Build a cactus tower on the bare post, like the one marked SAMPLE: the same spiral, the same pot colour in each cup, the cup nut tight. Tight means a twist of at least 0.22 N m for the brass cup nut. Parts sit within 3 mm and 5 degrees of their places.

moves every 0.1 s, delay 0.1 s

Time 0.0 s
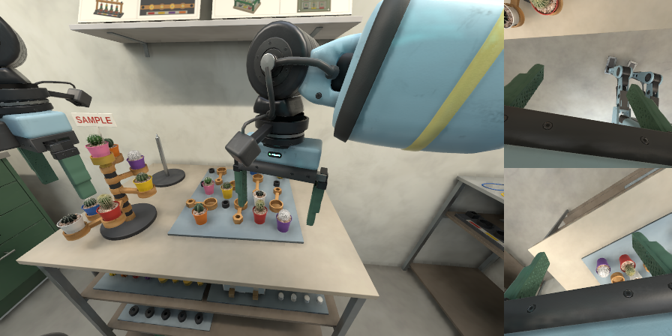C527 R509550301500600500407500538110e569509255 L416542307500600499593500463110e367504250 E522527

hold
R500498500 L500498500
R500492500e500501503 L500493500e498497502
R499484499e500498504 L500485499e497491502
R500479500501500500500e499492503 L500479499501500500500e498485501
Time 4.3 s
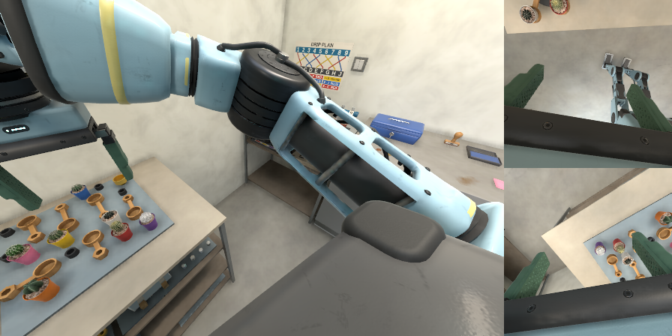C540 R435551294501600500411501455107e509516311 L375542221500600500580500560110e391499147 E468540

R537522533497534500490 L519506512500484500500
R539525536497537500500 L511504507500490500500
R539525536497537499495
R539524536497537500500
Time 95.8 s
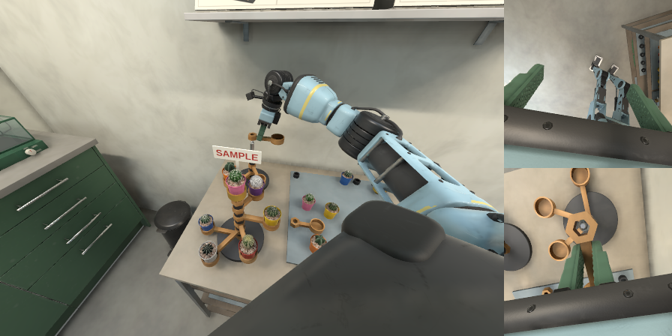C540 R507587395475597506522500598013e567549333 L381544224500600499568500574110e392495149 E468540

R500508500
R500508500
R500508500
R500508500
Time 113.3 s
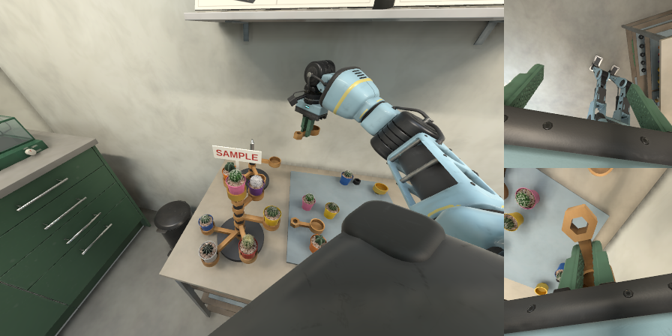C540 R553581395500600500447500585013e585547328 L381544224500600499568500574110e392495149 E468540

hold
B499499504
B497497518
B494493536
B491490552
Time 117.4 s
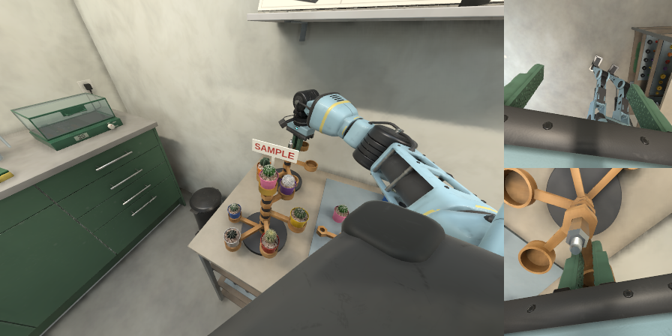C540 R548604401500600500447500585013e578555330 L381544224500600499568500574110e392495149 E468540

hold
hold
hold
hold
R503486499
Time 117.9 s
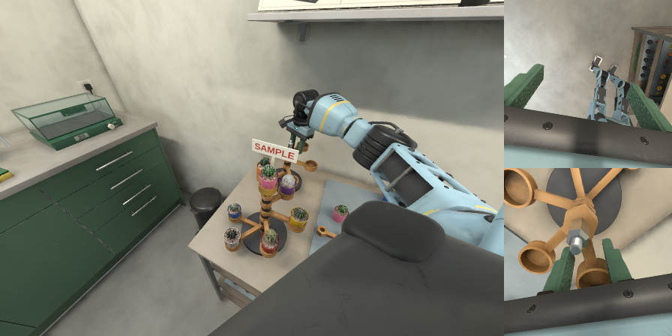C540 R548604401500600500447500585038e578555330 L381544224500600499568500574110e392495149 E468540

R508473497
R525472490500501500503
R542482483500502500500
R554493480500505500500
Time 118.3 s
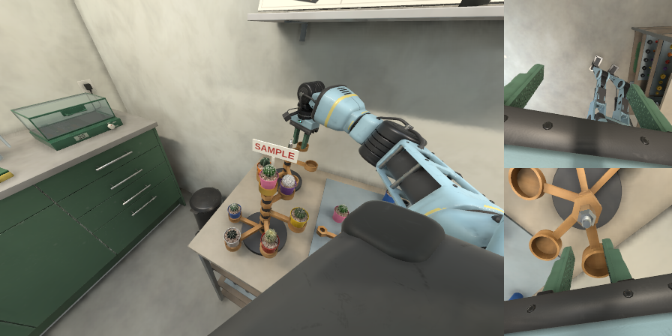C540 R553596399500600500447500585039e583552329 L381544224500600499568500574110e393495149 E468540

R557502478499509500500
R556509478499513500500
R555513478500515500500
R555516478500516500500
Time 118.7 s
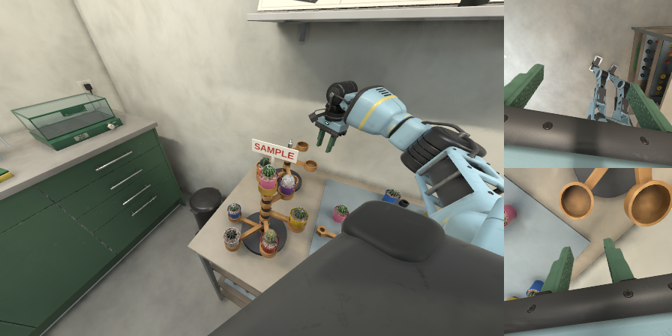C540 R579596389500600500461500592041e608551315 L381544224500600499568500574110e392495149 E468540

R556516478499517501503
R556517478499518501500
R555517479500518500500
R555517479500517500500
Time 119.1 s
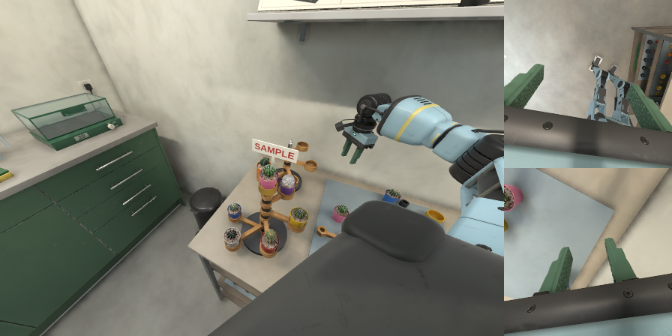C540 R600603381499600500482500598044e619548306 L381544224500600500568500574110e392495149 E468540

R555516479500517500500
R555517478500518500500
R555517478500518500500
R556517478499517500500
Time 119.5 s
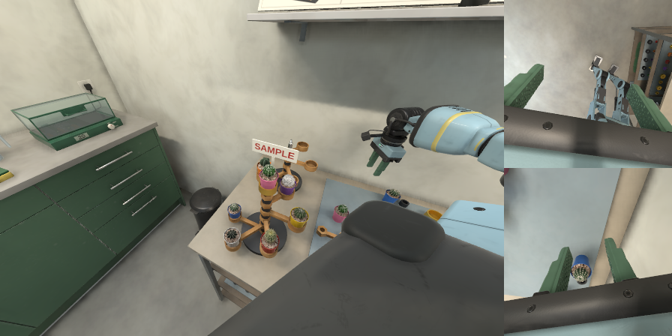C540 R627611370500600500512500599044e628541293 L381544224500600500568500574110e392495149 E468540

R555516479499517500500
R553516480500517500500e504499492
R551515480500516500500e503504495
R541512484500513500500
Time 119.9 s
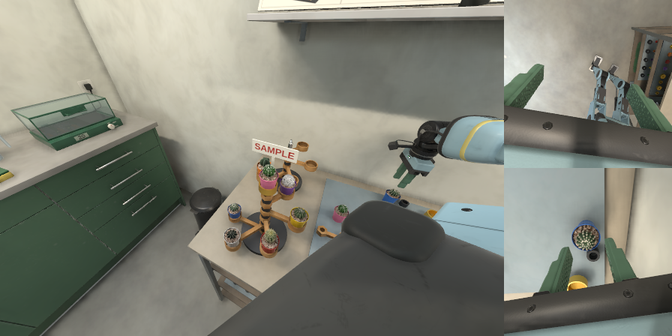C540 R650618361499600500536500593044e630541290 L381544224500600500568500574110e392495149 E468540

R529509489500509499500
R515505494500505499500
R505502498
hold
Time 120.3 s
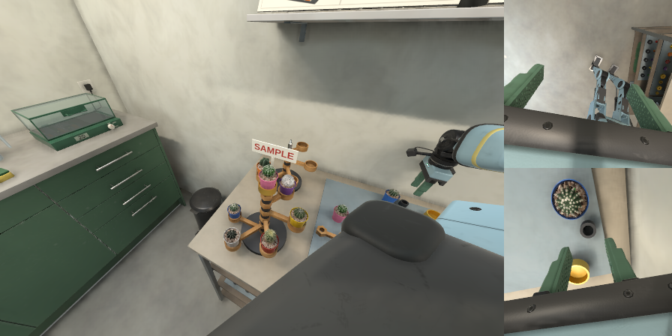C540 R661621357500600500547500588044e629542291 L381544225500600499568500574110e392495149 E468540

hold
R500514500
R500528499
R500538499
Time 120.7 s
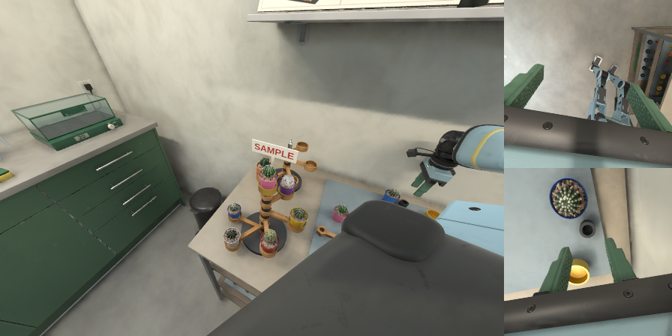C540 R661623357500600500547500588044e629543292 L381544225500600500568500574110e392495149 E468540

R501541500
R500537500
R500528500
R500515499
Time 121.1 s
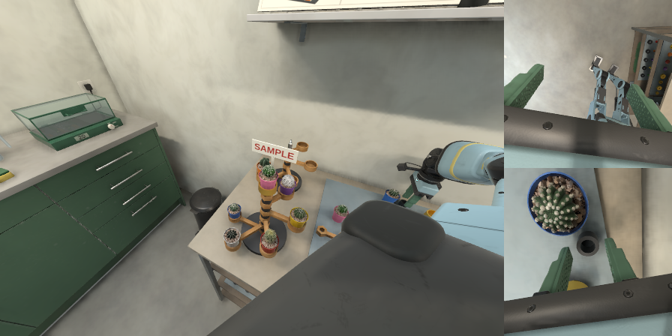C540 R661640357500600500547500588044e625550298 L381544225500600499568500574110e392495149 E468540

R500505499
hold
R500501501500500500473
R500500501
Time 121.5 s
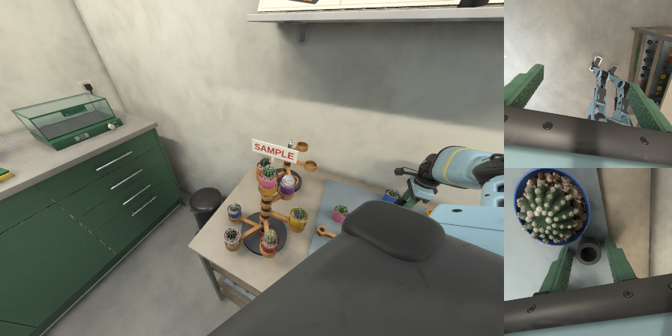C540 R661643357500600500547500588044e623553300 L381544225500600500568500574110e392495149 E468540

hold
hold
hold
hold
R500486500
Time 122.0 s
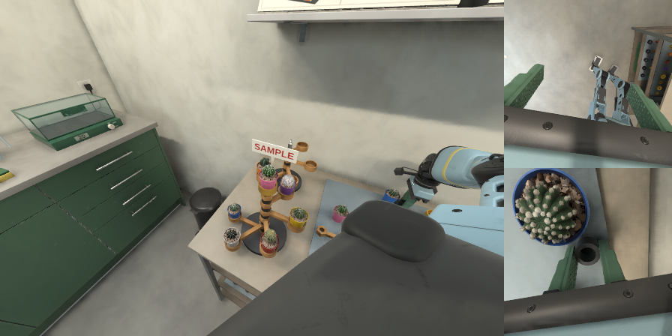C540 R661643357500600500547500588029e623553300 L381544225500600499568500574110e392495149 E468540

R499470500
R495455501
R486449504
R471453510500502500500
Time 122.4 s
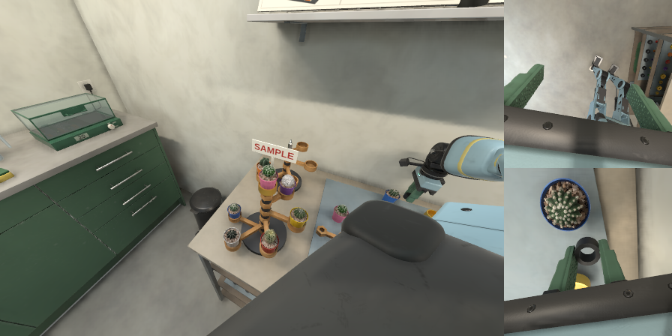C540 R658626358500600500547500588029e629543292 L381544225500600499568500574110e392495149 E468540

R457462515499503500500
R447471518499503500500
R444477518500504500500
R443481518500504501500
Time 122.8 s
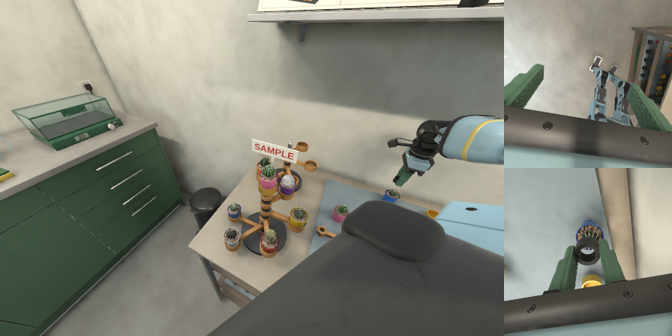C540 R641614364501600500551500586029e630539290 L381544225500600499568500574110e392495149 E468540

R443481519500504501500
R442481520500504501500
R443481519500504500500
R443481519500504500500
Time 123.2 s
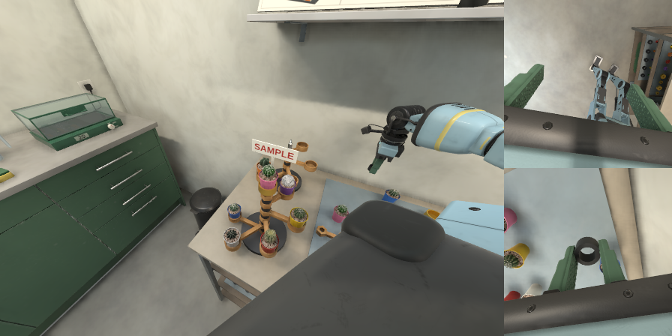C540 R616606372500600500556500583029e627542295 L381544225500600499568500574110e392495149 E468540

R443481519500503500500
R443481519500503500500
R443481519500504500500e471513531
R443481519499504500500e466509532
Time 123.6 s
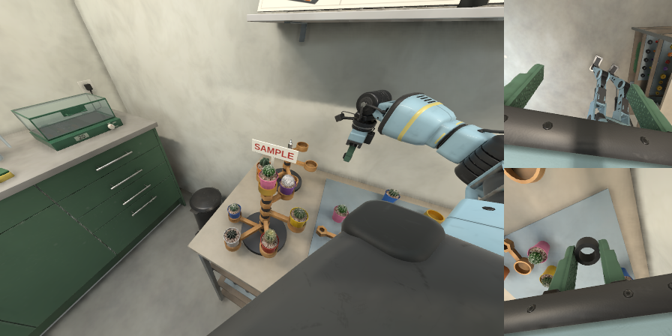C540 R588596381500600500561500579029e615550309 L381544224500600499568500574110e392495149 E468540

R443480519500504500500
R443481519500504500500
R443481519500504500500
R444482518500503500500
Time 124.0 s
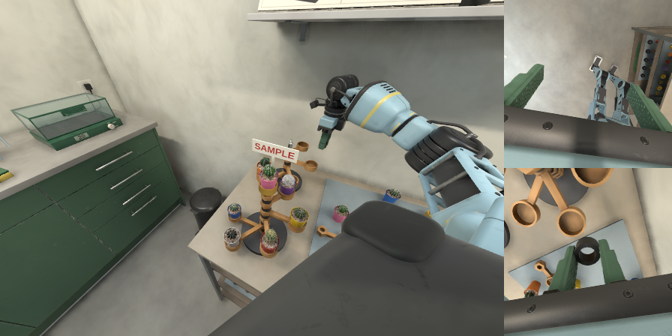C540 R564588389500600499566501575029e597551322 L381544224500600499568500574110e392495149 E468540

R447482517501503500500
R458486514501503500500
R470490510500502500500
R484495506500501500500
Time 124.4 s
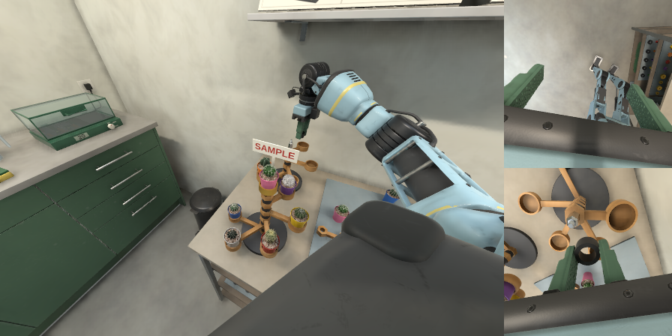C540 R546582395500600499569500573029e580548330 L381544224500600499568500574110e393495149 E468540

R495498502
R500500500
hold
hold
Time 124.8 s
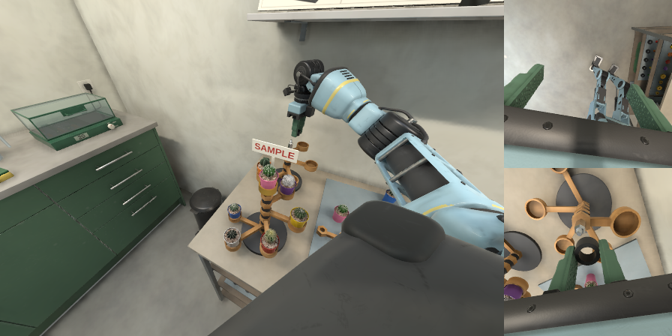C540 R544581395500600500569500572029e578548330 L381544224500600499568500574110e392495149 E468540

hold
R493504500
R488508500
R490510500
R496509500
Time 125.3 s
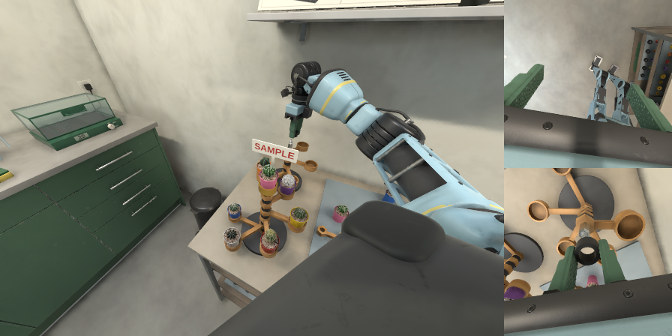C540 R541583395500600500569500572029e577549331 L381544224500600499568500574110e392495149 E468540

R499509500
R500511500
R500511500
R500510500
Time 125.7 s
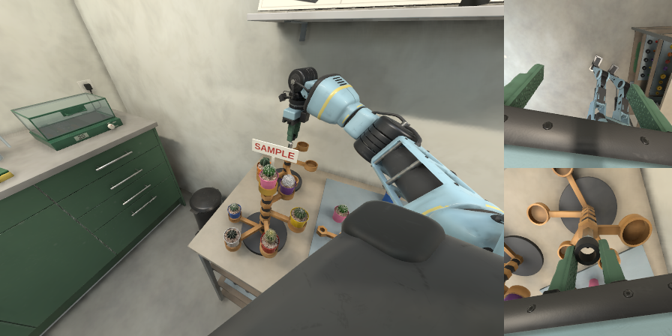C540 R540587395500600500569500572029e577551331 L381544224500600499568500574110e392495149 E468540

R500510500
R500510500
R500511500
R500512500
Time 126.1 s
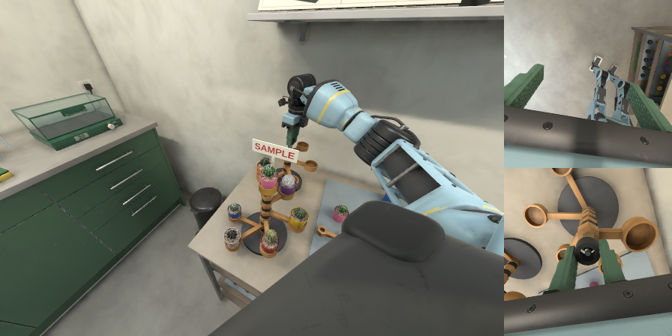C540 R540591395500600500569500572029e578553330 L381544224500600499568500574110e392495149 E468540

R501513500
R500512500
R500511500
R500510500
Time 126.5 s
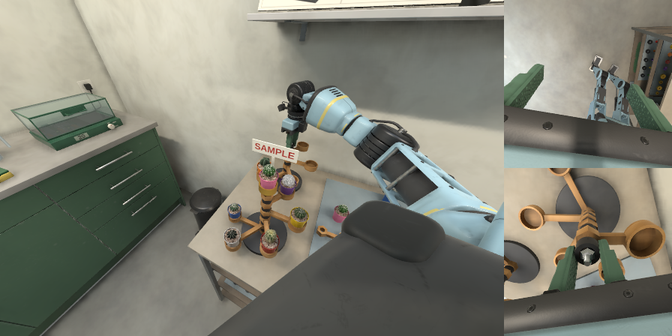C540 R541597395500600500569500572029e578555330 L381544224500600499568500574110e392495149 E468540

R500506500
R500502500
hold
hold
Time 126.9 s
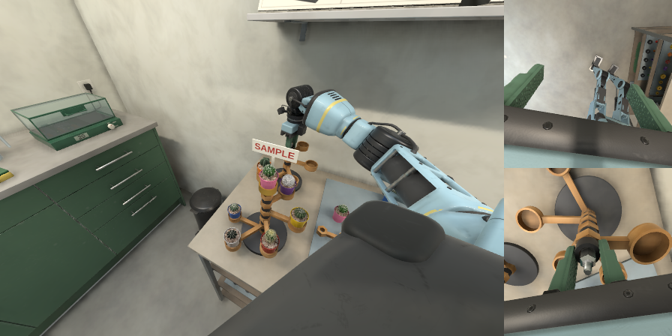C540 R541599395500600500569500572029e579556330 L381544224500600499568500574110e393495149 E468540

hold
R500500500500500500512
hold
hold
hold
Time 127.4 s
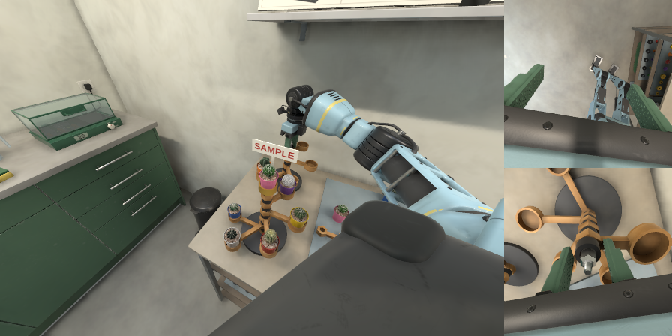C540 R541599395500600500569500572041e579556330 L381544224500600499568500574110e392495149 E468540

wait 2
R501486498
R502474493500499500503
R506476478501493501500
R510489463501485502504
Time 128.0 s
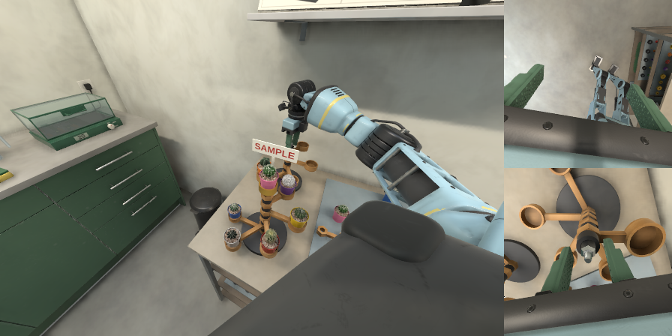C540 R541592393500600500568500574044e583554328 L381544224500600499568500574110e393495148 E468540

R512500462502476503500
R509509468502468504500
R506514473501464505500
R505514476501463506500
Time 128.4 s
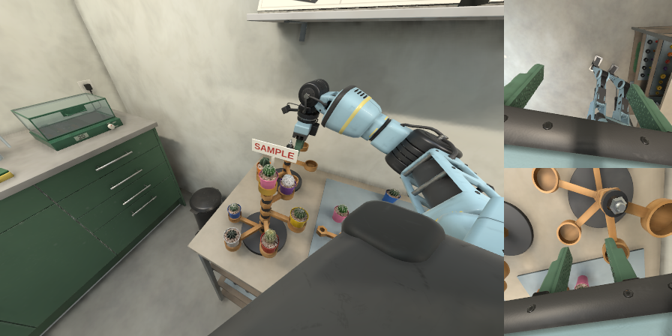C540 R545592380496600503541499591045e597555323 L381544224500600500568500574110e392495149 E468540

R505513476500463506500
R505514475499464505500
R505514475499465505500
R505514475498464506500
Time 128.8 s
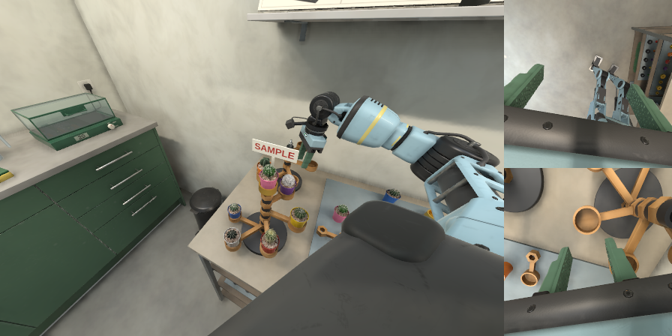C540 R547599368487599498482500598045e609555314 L381544224500600500568500574110e392495149 E468540

R506513475497464505500
R507513475497464505500
R507513475497464505500
R507513475496464504500
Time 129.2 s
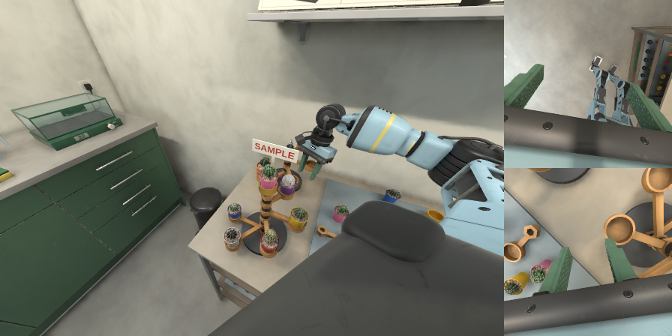C540 R550604358484598487439500579045e613554311 L381544224500600499568500574110e392495149 E468540

R508513474495464503500
R508513474495464502500
R509514475495464501500
R509513475495464501500e499500501
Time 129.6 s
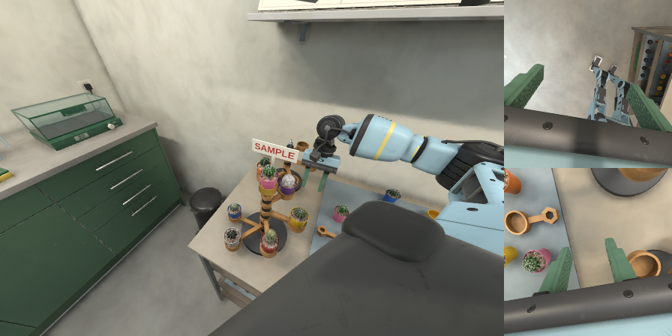C540 R553610346491596472405500531045e615555309 L381544224500600499568500574110e392495149 E468540

R509513475494464501500
R510512476495464500503
R510513477495465499500
R510512479495468498500
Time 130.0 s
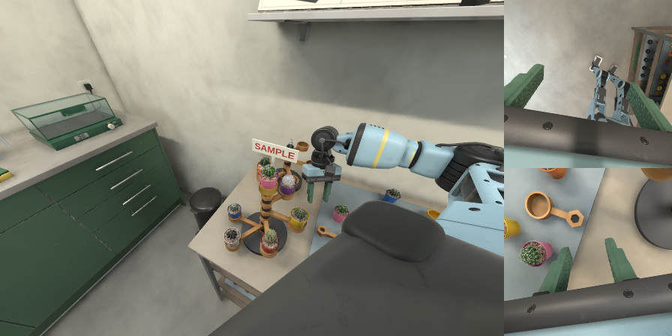C540 R558616335508593464403500478048e614556310 L381544224500600499568500574110e393495149 E468540

R508510484496474498500
R506507488497481498500
R503503494499490499500
R501501498
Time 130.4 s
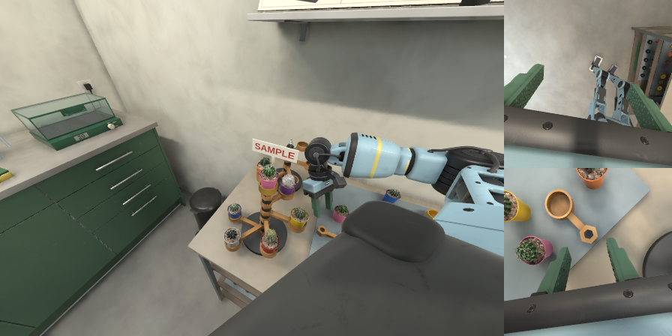C540 R561620329523591464416500446048e613558310 L381544224500600499568500574110e393495149 E468540

hold
R500500500500500500500
R500502500
R502514497
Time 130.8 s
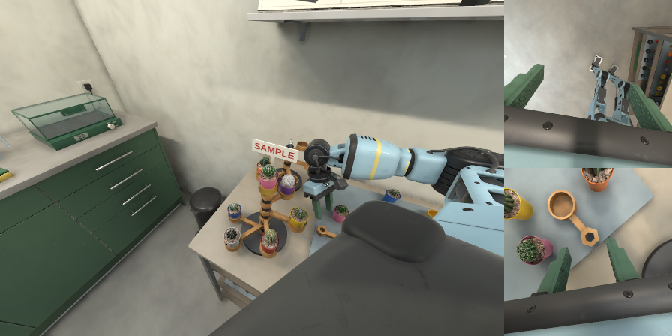C540 R561620329523591465417500445048e613558310 L381544224500600499568500574110e393495149 E468540

R504527493
R506537491
R506541492
R504537494
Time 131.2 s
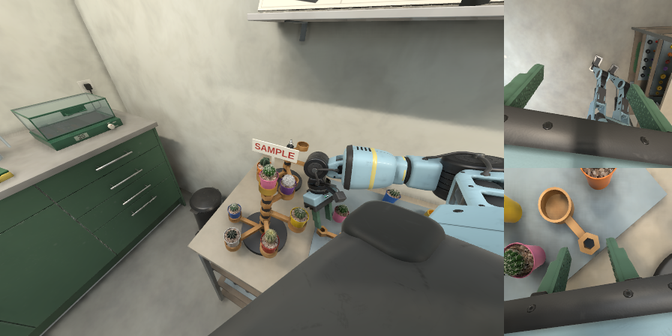C540 R563632326524591465417500445048e614560309 L381544224500600499568500574110e392495149 E468540

R502529497
R500516499
hold
R500500500
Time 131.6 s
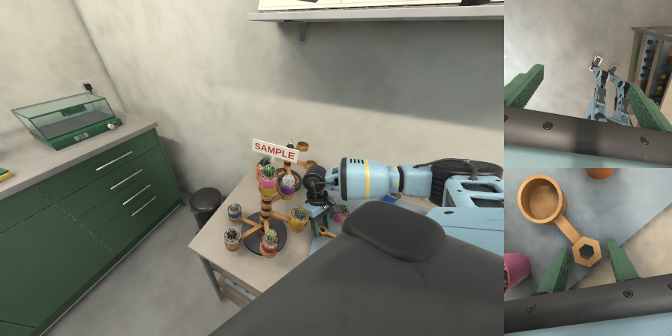C540 R563642325524591465417500445048e613564309 L381544224500600499568500574110e393495149 E468540

R500500500500500500471
hold
hold
hold
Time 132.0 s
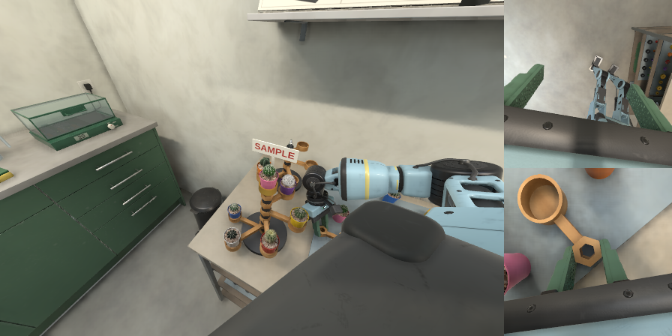C540 R563642325524591465417500445031e613564309 L381544224500600499568500574110e392495149 E468540

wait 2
R500485502500501500500
R500470506500504500500
R501461519500515500500
R501458532499525500500
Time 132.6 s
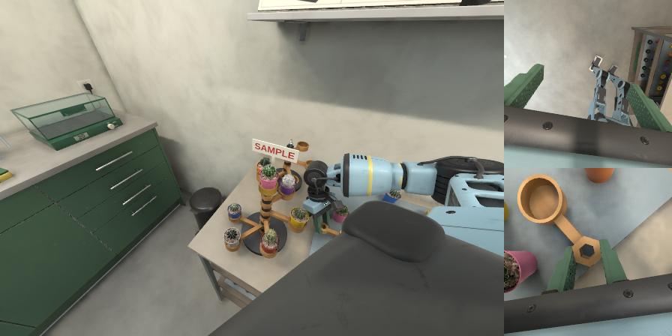C540 R563636326522591465415500447031e614561309 L381544224500600499568500574110e393495149 E468540

R500456541499531500500
R500456543500534500500
R500456544500534500500
R500456545500534500500e490493510
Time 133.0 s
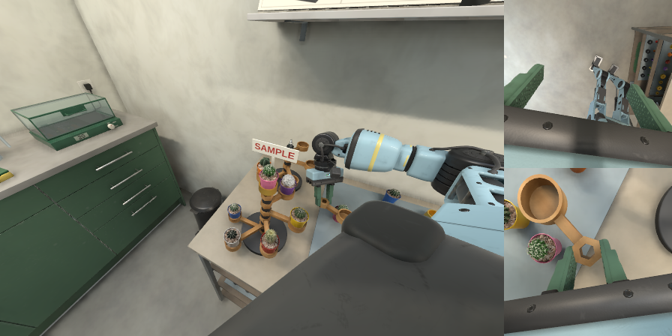C540 R564615344503591458400500494031e613557311 L381544224500600499568500574110e393495148 E468540

R500457545500534500500
R500457545500534499500
R497463540500535499500
R494468535500537500500
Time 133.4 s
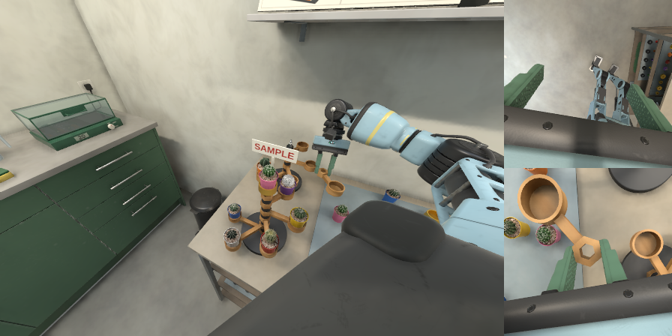C540 R563597364482590461410500544031e606555316 L381544224500600499568500574110e392495149 E468540

R491477527500537500500
R489484520500537500500
R487490514501537500500
R485493510500538500500
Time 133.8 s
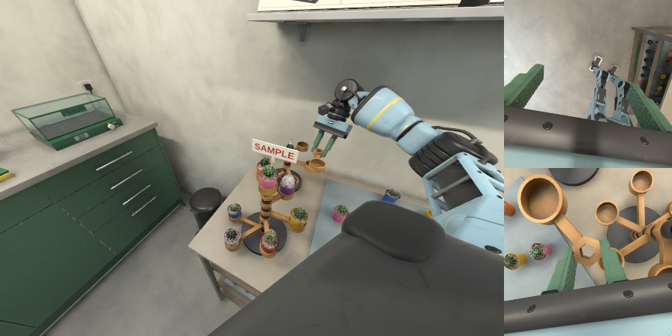C540 R559588374464591477447500584031e607553316 L381544224500600499568500574110e392495149 E468540

R484495508500538500500
R485496507500537500500
R486497507500537500500
R487497507500537501500
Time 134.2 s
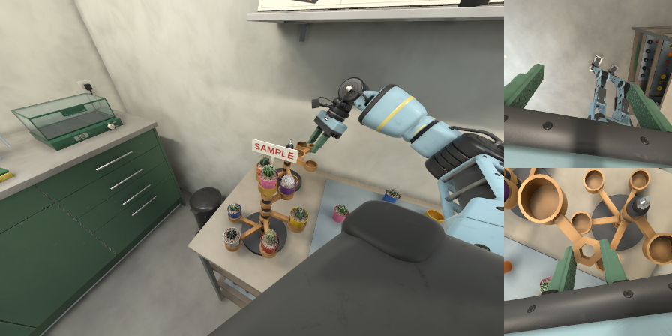C540 R553586378458591500499500600031e613551312 L381544224500600499568500574110e392495149 E468540

R487496507500537501500
R487496507500538500500
R487497507499538500500
R488497507500537500500
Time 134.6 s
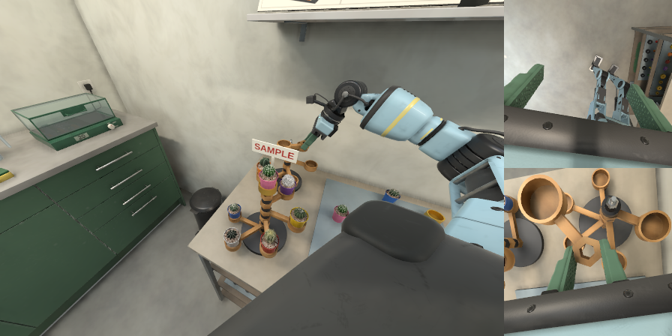C540 R547584381464591522552500585031e614551311 L381544224500600499568500574110e392495149 E468540

R489496507500538500500e491500508
R489496506500538500500e486502512
R489496506500538500500e482503515
R490497505500538500500
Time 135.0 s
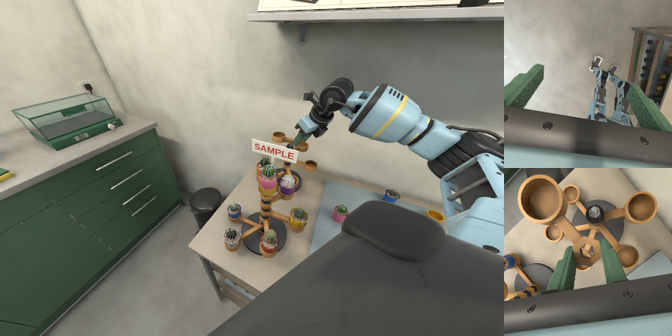C540 R543583384479591537586500551031e610551314 L381544224500600499568500574110e392495149 E468540

R490495505500537501500
R490496504500537501500
R490497503500537500500
R490497503500535499500
